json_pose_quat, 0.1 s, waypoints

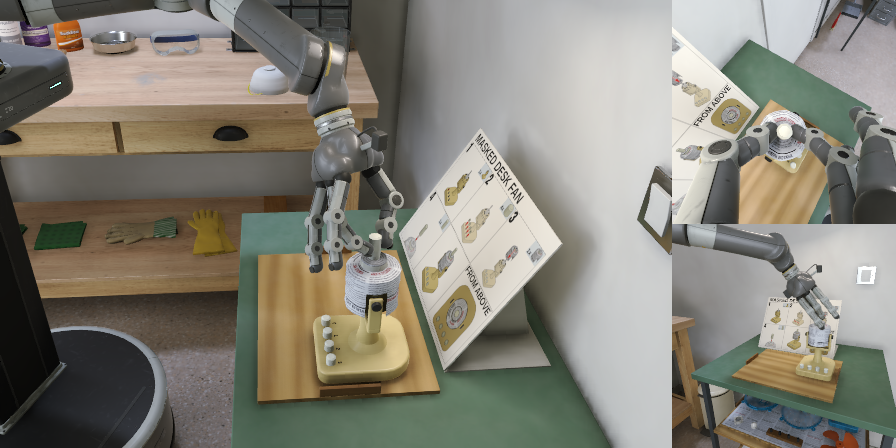R 843 -67 249, 47 -36 -81, -61 -79 0, 13, tips 0 -19 176, 30 94 177, 0 17 178, -30 94 176. Camera 1005 -856 797, -23 81 -55, 96 29 3
{"arm": {"position": [0.843, -0.067, 0.249], "rotation": [0.100, 0.901, -0.304, 0.294], "gripper": 0.013, "thumb": [0.000, -0.019, 0.176], "index": [0.030, 0.094, 0.177], "middle": [0.000, 0.017, 0.178], "ring": [-0.030, 0.094, 0.176]}}

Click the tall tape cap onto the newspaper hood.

{"arm": {"position": [0.844, -0.067, 0.250], "rotation": [0.101, 0.900, -0.307, 0.291], "gripper": 0.000, "thumb": [0.000, -0.015, 0.175], "index": [0.030, 0.099, 0.175], "middle": [0.000, 0.009, 0.176], "ring": [-0.030, 0.098, 0.174]}}
